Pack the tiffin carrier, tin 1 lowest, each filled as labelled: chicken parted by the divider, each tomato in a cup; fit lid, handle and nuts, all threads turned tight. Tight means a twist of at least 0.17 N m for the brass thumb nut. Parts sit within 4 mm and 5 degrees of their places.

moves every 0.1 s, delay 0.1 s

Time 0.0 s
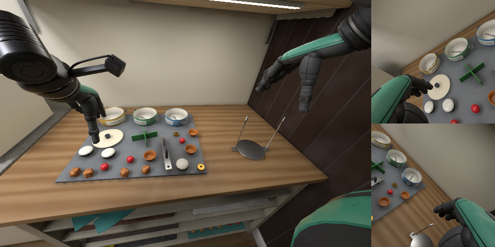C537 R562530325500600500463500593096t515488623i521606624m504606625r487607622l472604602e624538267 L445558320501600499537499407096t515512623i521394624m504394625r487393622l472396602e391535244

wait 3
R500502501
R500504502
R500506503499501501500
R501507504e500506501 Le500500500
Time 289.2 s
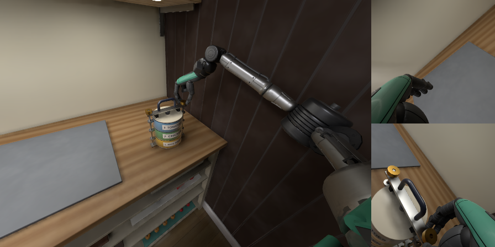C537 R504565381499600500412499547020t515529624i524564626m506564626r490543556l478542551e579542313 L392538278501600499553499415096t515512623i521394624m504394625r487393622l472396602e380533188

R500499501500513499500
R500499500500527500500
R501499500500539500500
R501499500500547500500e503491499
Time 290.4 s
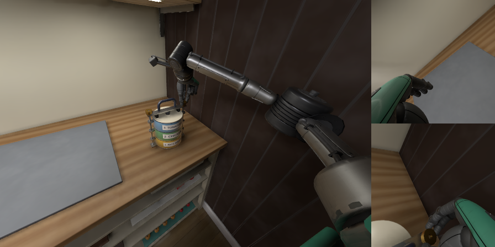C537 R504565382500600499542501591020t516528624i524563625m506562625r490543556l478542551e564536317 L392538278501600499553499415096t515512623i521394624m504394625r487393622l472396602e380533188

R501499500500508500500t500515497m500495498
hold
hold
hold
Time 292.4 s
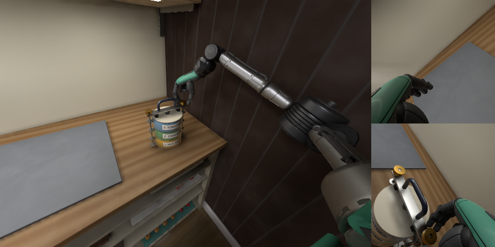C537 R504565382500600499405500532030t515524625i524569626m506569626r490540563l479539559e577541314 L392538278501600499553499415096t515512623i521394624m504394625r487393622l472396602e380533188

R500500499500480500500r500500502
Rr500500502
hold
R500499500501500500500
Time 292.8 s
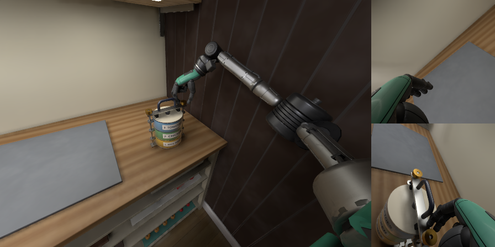C537 R503565381499600499400499508030t515524625i524569626m506569626r490540566l478539560e570540316 L392538278501600499553499415096t515512623i521394624m504394625r487393622l472396602e380533188

hold
R500500500
hold
R501500500500501500500t500506500i500494500m500494500
R500499500500503500500
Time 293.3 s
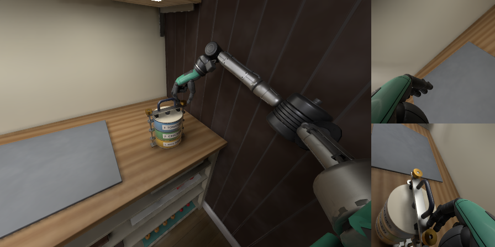C537 R503565381499600500400499508028t515525625i524568626m506568626r490540566l478539560e571540316 L392538278501600499553499415096t515512623i521394624m504394625r487393622l472396602e380533188

R500499500500507500500t500506500i500494500m500494500
R500500500500514500500t500501500i499493500m500499500
R501500500500524500500t501502499i499497499m500498499
R501500500500536500500t501507498i499497499m500496498r500500499l500500499
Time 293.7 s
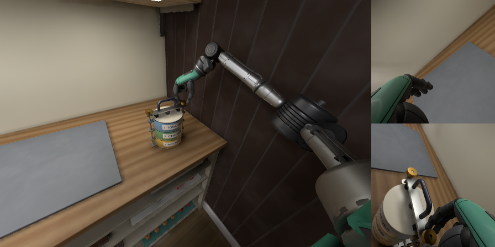C537 R503565381500600500402500521022t514527625i524563626m506565626r490540566l478539560e573541315 L392538278501600499553499415096t515512623i521394624m504394625r487393622l472396602e380533188

R501500500500544500500t502512497i499496498m500494498r500500497l501500497e524495492
R501500500500548500500t502514497i499493498m500493498
R501499500500549500500t501513497r500500497
R500500500500549500500m500493497r500500497l501500497
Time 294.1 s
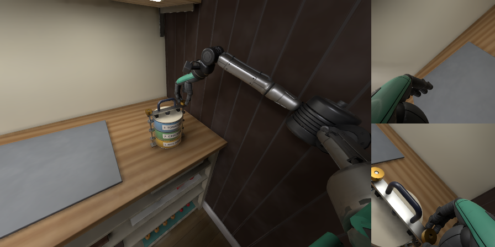C537 R504565382500600500438500578020t515529625i524563626m506565626r490540563l479539557e582539312 L392538278501600499553499415096t515512623i521394624m504394625r487393622l472396602e380533188

R500500500500548500500
R501500500500548500500r500500497
R501500500500549500500r500500497l500500498e473493509
R501500500500549500500
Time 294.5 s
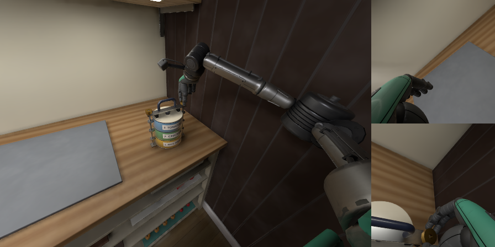C537 R504565382500600499491501600020t515529625i524563626m506564626r490540560l479539555e578538314 L392538278501600499553499415096t515512623i521394624m504394625r487393622l472396602e380533188

R501499500501545500500
R501499500501538500500r500501498l500501498e468494506
R501499500500527500500t500508497i499495498m500495498
Rt500509498
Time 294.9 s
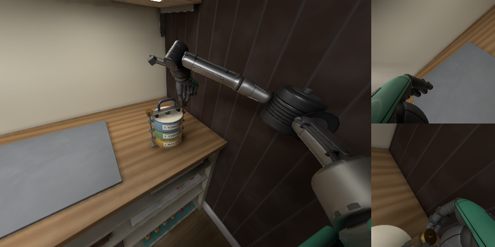C537 R504565381500600500550501587020t515528625i524563626m506564625r491540557l479540552e563535317 L392538278501600499553499415096t515512623i521394624m504394625r487393622l472396602e380533188

R501500500500504500500r499502499l500501499
Rt500510498
Rt500512497
R501499499500499500500t500509498i499496499
R501499500500497500500t500503500i500499500m500499500
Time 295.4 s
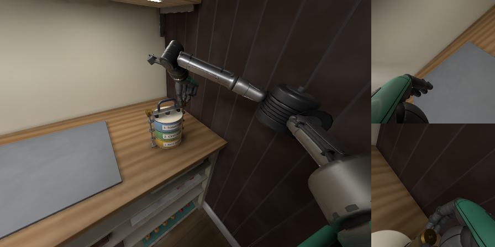C537 R503566381500600500553501585020t515528625i524563625m507564625r490542556l478541551e562535317 L392538278501600499553499415096t515512623i521394624m504394625r487393622l472396602e380533188

R501499500500495500500t500499500i500501500m500501500r500499500
R501499500500490500500t500499500i500501500
R501500499500483500500t500498500i500502500m500502500
R500500500500470500500t499498500i500502500m500503500
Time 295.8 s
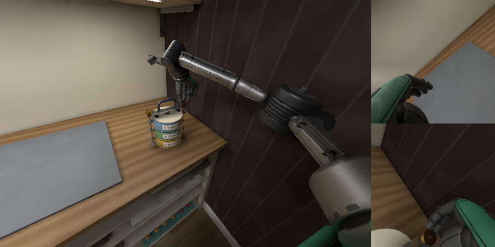C537 R504565382500600500547500588023t515526625i525564625m507565626r490541556l478541551e564535317 L392538278501600499553499415096t515512623i521394624m504394625r487393622l472396602e380533188

R500500500499459500500t499496500i500504500m500504500
R501500499499453500500e537504490
R500500499500451501500t500498500i500503500r500500502l500499501
R499499499500450501500t500501500r500498503l500499504
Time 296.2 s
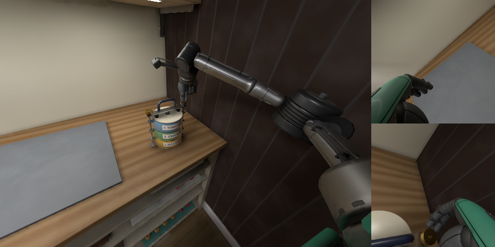C537 R504565382501600499492501600031t515522625i525568626m507569625r490541556l478541551e578537314 L392538278501600499553499415096t515512623i521394624m504394625r487393622l472396602e380533188

R499499500500450501500i499501500r500499506l500499503
R500499500500451501500r500500504l501499506
R500499500500451501500t500501499r500499503
R499500500500451501500r500500502
